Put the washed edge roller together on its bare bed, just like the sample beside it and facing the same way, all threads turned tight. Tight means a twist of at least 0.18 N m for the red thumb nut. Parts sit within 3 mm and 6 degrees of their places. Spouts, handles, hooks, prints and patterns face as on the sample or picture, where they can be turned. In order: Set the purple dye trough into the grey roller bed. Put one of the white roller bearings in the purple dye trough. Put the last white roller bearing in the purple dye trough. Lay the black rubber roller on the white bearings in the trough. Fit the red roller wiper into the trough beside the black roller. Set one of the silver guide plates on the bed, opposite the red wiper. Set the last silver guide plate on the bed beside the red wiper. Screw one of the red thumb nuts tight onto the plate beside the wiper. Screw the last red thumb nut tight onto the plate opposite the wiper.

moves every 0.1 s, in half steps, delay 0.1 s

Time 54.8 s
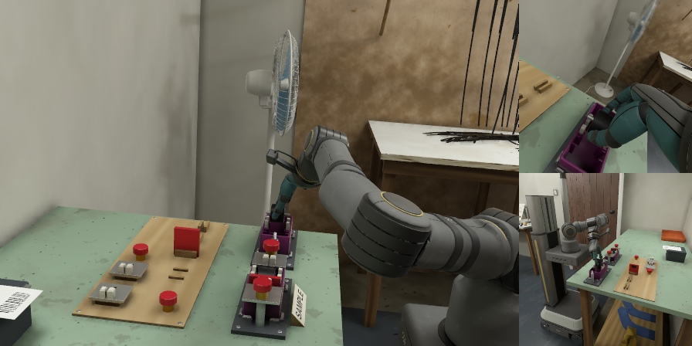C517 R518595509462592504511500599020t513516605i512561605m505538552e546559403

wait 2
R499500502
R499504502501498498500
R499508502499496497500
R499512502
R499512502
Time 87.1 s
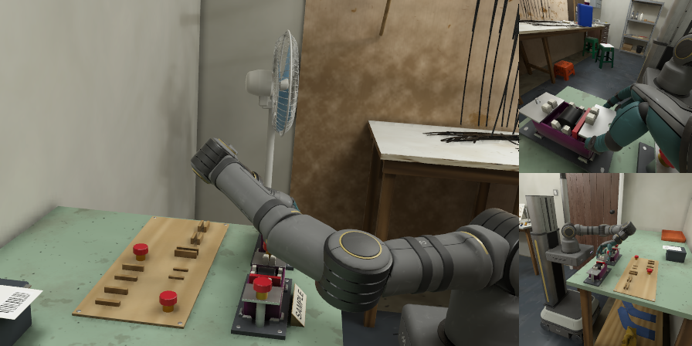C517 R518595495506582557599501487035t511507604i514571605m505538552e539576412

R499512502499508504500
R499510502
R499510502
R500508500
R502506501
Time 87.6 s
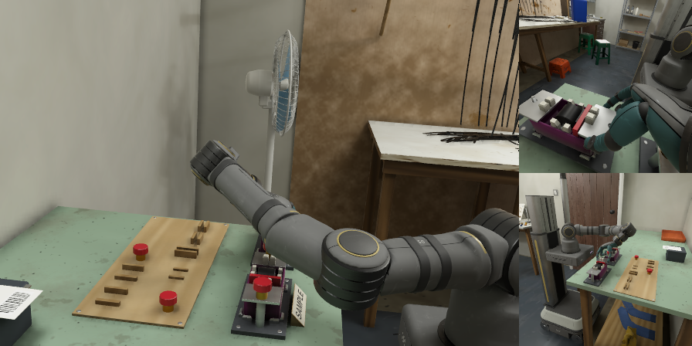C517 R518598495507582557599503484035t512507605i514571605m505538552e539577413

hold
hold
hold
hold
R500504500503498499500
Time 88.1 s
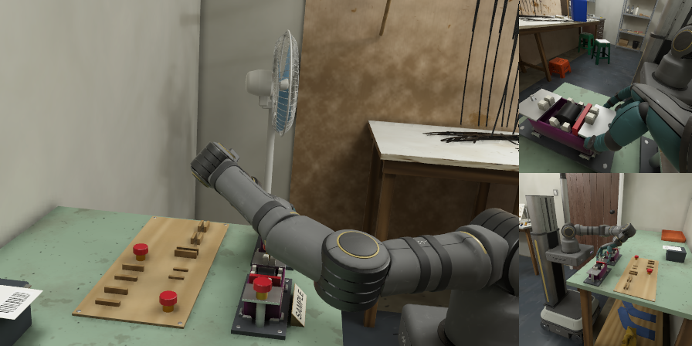C517 R518598495507582557599503484035t512507605i514571605m505538552e539577413

R500508500504494498500
R500512500504492498500t503521497i500480498
R500512500
R500512500501496498500
R500510500
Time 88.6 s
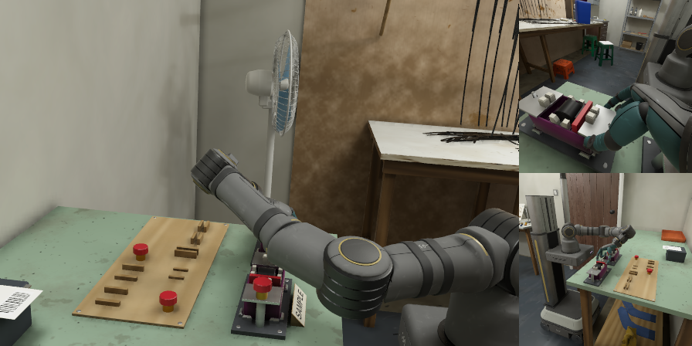C517 R518600495506581559599502487035t514507605i512572605m505538552e540579411

hold
hold
hold
R501502503498498499500t500520498
R501502503492492497500
R501502503489492495500
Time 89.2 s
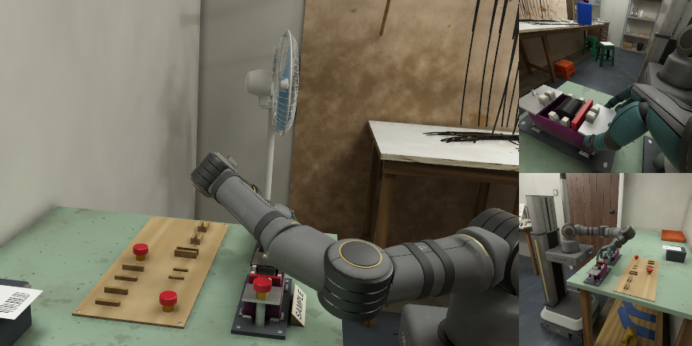C517 R518601495506581559599501489035t514507605i512572605m505538552e540579411

R499502502
hold
R499502502497498501500
Rt499520497
hold
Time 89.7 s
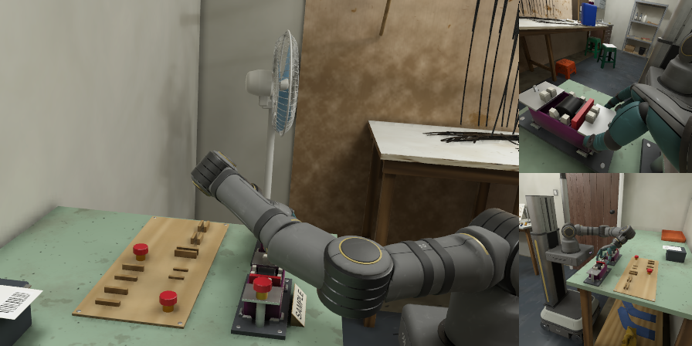C517 R518601495505583555600499492035t514507605i512572605m505538552e540578411

Rt499515499i502484499
Rt500505500i501495500
R499500502t500499500i500501500
R499492502t500499500
R498482499t500498500i500502500
R499466494t500498500i500502500
R495452487500496500500t500494500i500505500m500500502
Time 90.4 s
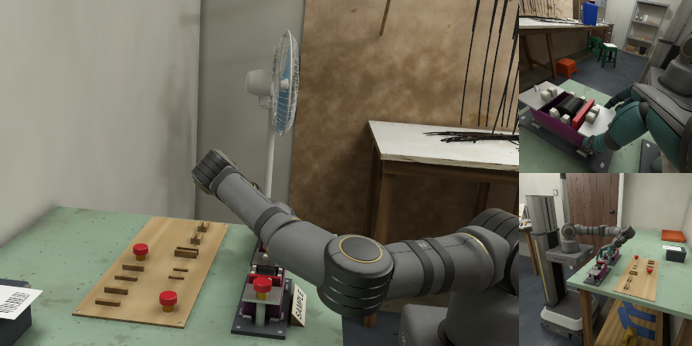C517 R517600495505583555600499492039t514505605i512575605m505538552e540577411

R486444474496480499500t499495500i500504500m500499505e509482477
R474446463493462500500e517476461
R468456454487440498500m500500505e533474438
R462468450482424498500t499499500m500500505e545472424
R460478448480414494500e549472425
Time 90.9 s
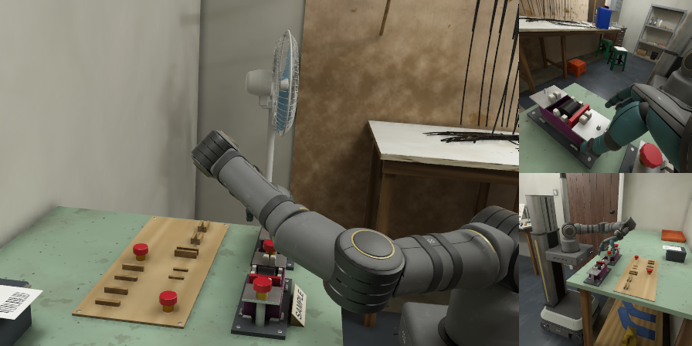C517 R514591489496585552600499509045t513500605i512579605m505537557e542573406

R457484449481408492500i501500500m500499503e555466426
R455492449484406489500e554466435
R453496448485406487500m500500501e552464446
R451498447484406484500e551460455
R451498447485406483500e549454463
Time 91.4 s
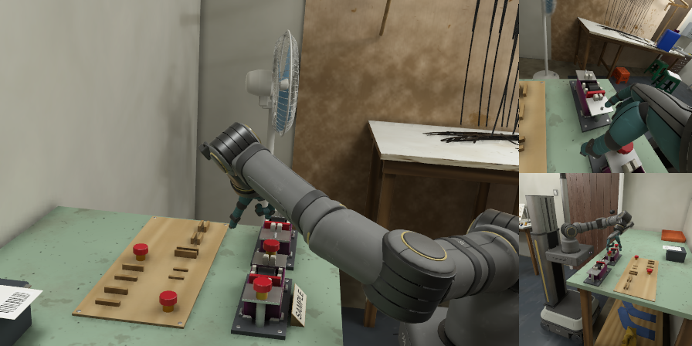C517 R504588477474592528571499570046t513499605i513579605m505536562e554565390

R450498449488406482500e545450473
R450498449491406482500
R449498448495406479500
R449500448498406479500
R447500447500406478500
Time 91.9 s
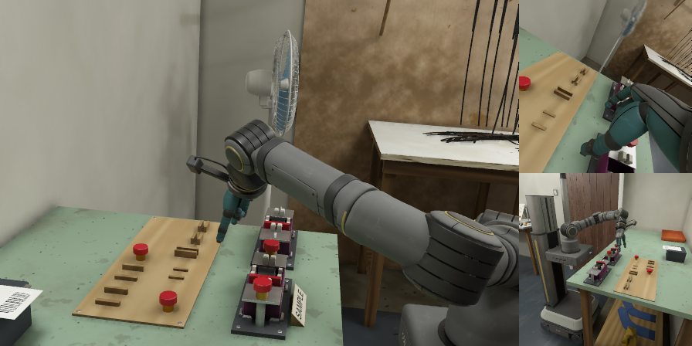C517 R493588465476597504514499599046t513499605i513579605m505537562e562554386

R447500447502406479500e525440513
R448502445505406479500e522442517
R448504445508406481500e517442524
R446510444510406482500e514444529
R447514442510410485500e507452532
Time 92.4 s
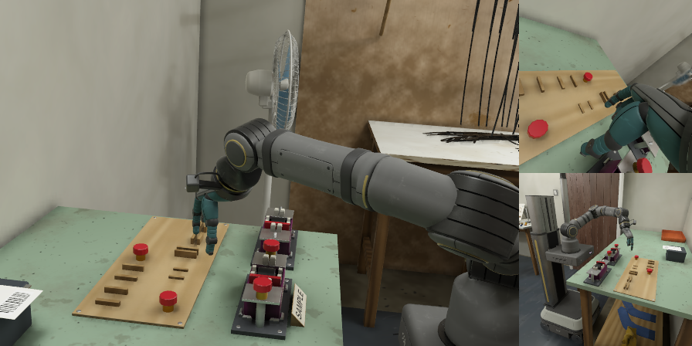C517 R485588455490599496457500590046t513499605i513579605m505537562e566545389

R450522446511428488500e499470526
R455528449507448493500e493486517
R466528462505470496500
R476522474
R487514487
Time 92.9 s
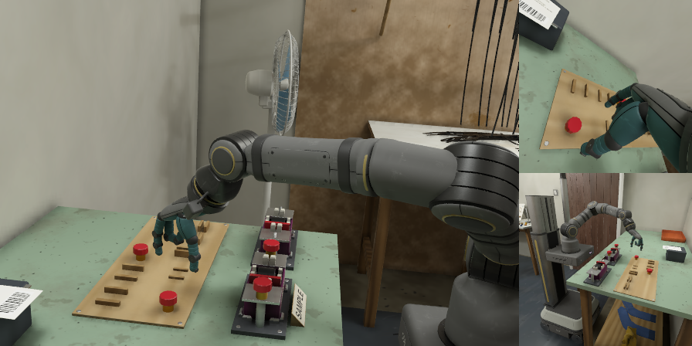C517 R475593445500600500421500561046t513499605i513579605m505537562e566539393

hold
hold
hold
hold
R499510502t500505500i500494500
R499520502t500510500i500488500
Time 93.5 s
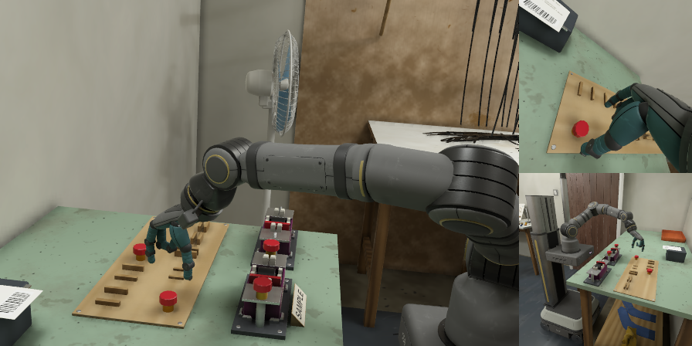C517 R474594443500600500419500559046t513499605i513578605m505537562e565540393

R499540502t500511500i500488500
R498554503t500510500i500495500
R501558503t500498500i500499500
R499552502t500503500i500494500m500500499
R499542502t500499500i500498500m500500501
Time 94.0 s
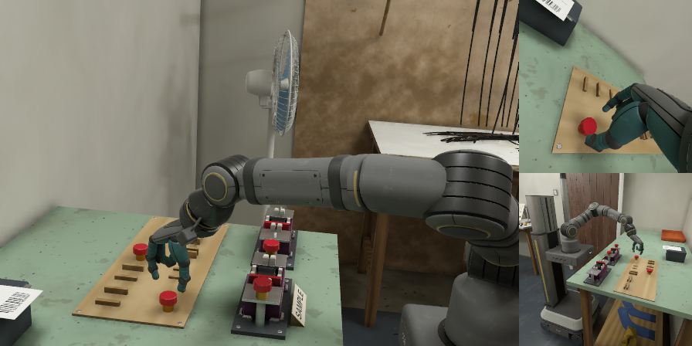C517 R473602443500600500419500559029t513510605i513568605m505537562e564542393

R501530503t500503500
R501518503t500501500i500499500m500500501
Rt501509499i501491499m500500498
Rt500501500i500501500m500500499
Rt500501500
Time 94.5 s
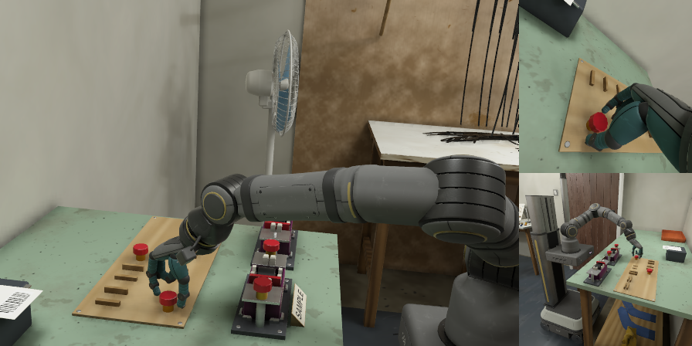C517 R473608443500600500419500559022t513514605i513561605m505537562e563543393

Ri499505500m500500501
hold
Rt500506500i500493500
Rt500512500i500488500
Rt500512500
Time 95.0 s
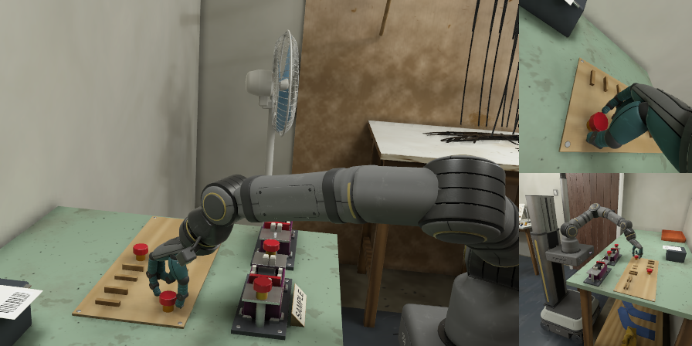C517 R473608443500600500419500559018t513517605i513560605m505537562e563543393

Rt500506499i500496499
Rt500510497i501492497m500500498
Rt501516495i502485495m500500497
R500496500
R500488500i503484496m500500497
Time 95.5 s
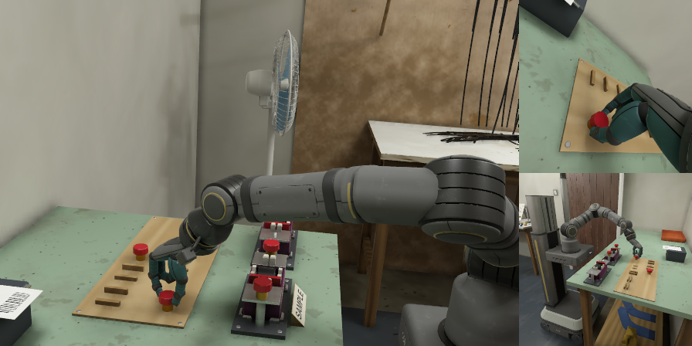C517 R473608443500600500419500559012t513523604i512557605m505537560e563543393

R501474503m500500497
R501458503t501515496
R504444508500490500500m500500497e514474512
R510430514500472500500e521448529
R519426522498450499500
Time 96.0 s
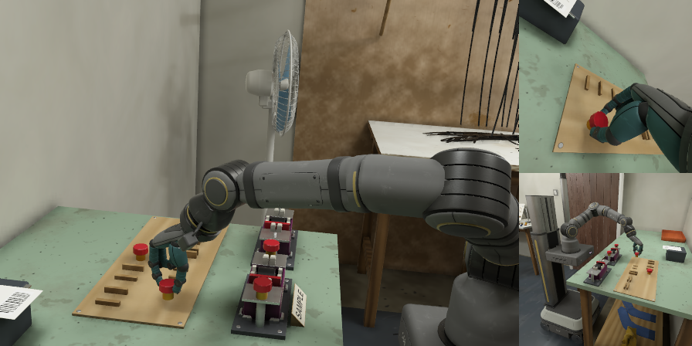C517 R474601443500600500418500557012t512522604i514556605m505537556e564541393

R527430531498430499500t502516495i501485495m500500498
R535444541498418499500
R544458549500410500500
R548472554500406500500t503516495m500501498e526436625
R549482556501404503500e510462606
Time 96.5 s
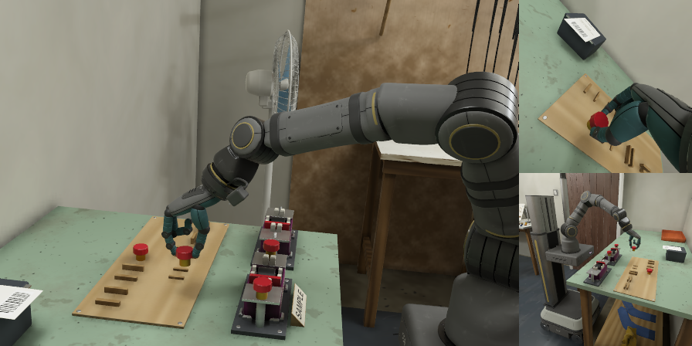C517 R480590450501600499401501511012t512522604i513556605m506537554e571523411

R551490557501402503500e490484585
R551494557501402503500e473500571
R553498558499402502500e458514561
R551502559500404500500e446526558
R553504561498404499500e442534557
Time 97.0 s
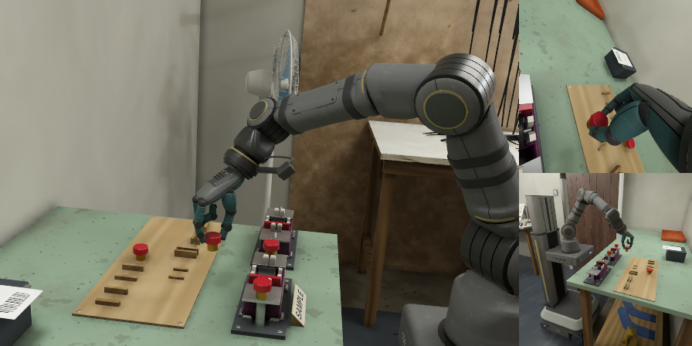C517 R491588462500600500419500442012t514522604i513556605m506538552e567520431

R553504561498404499500e442540560
R554504559498404499500e447544560
R554504559498404499500e452546559
R553504558498404499500e456546557
R553506558498406499500e466542559
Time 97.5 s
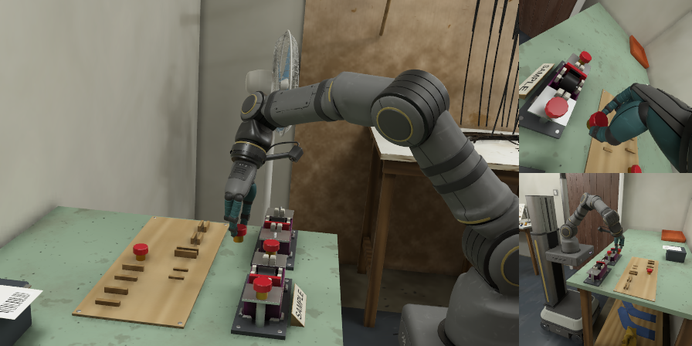C517 R501589473500600501466501406012t514522604i513556605m506538552e559526440

R554506559498408499500t500515495e481534562
R556504560498410499500e496524565
R556502560498424499500e507514561
R553502558500444500500e514506551
R545502551500466500500e516500537
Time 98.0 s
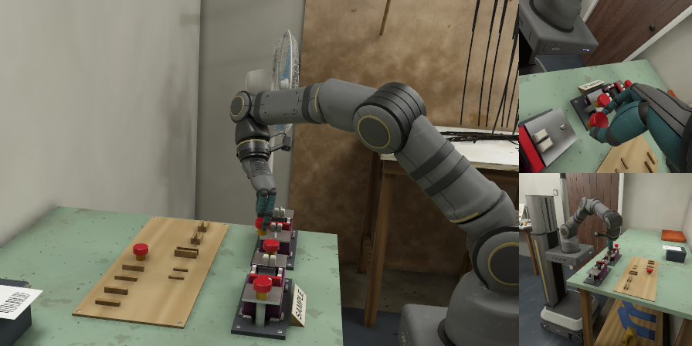C517 R512590485500600500525500403012t513522604i513556605m506538552e555533452

R533502537e515498527
R522500525
R511500512
hold
hold
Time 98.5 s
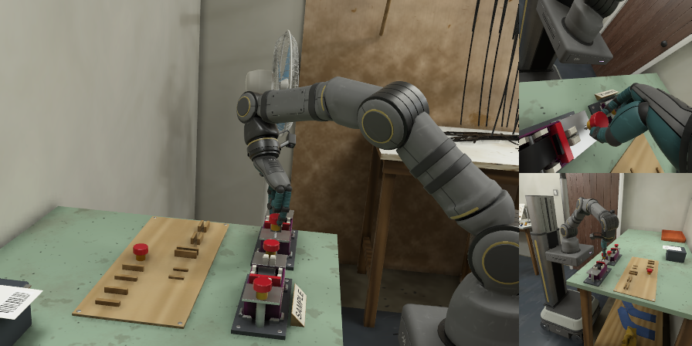C517 R517591491500600500536500407012t513522604i513556605m506538552e558532458

hold
R498502499
R497506501498500499500
R497510501497500498500e499508512
R497512501e503506514
R500512500e505502513
R500510500e505500511
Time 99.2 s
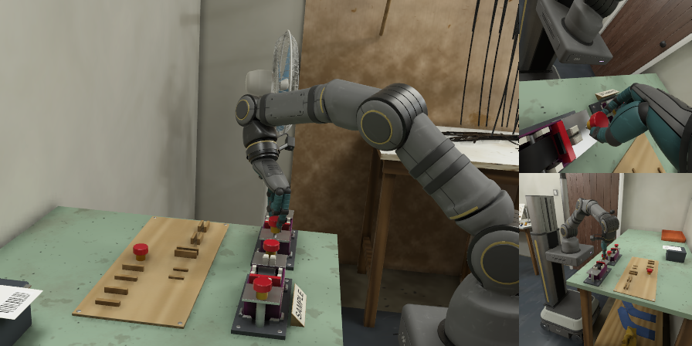C517 R517592491501600499535498406012t513522604i513556605m506538552e558533459

R500510500e504500508
R500510500e504500508
R500510500e504500508
hold
hold
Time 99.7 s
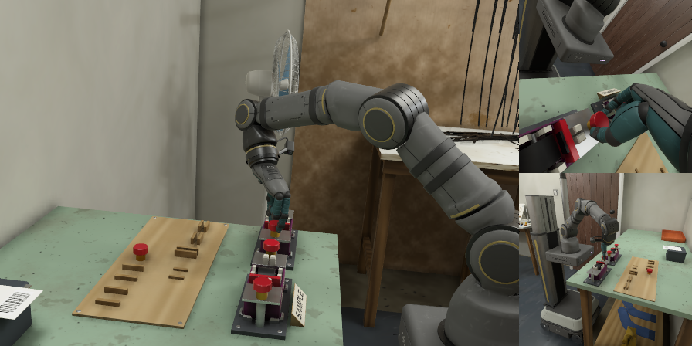C517 R517594491501600498535498406012t513522604i513556605m506538552e559533461

hold
R500500500
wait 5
R500500500500512500500
R500500500500530500500
R500500500501554498500t502516496
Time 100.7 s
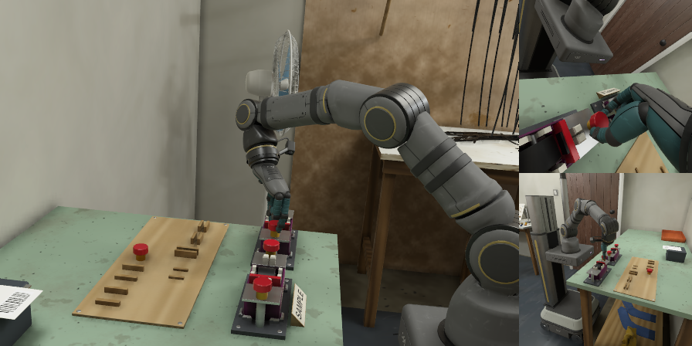C517 R517594491501600499533498406012t512522604i513556605m506538552e559533461

R500500500501578498500
R500500500501604498500
R500500500503624499500
R500500500503636499500
R500500500503642499500
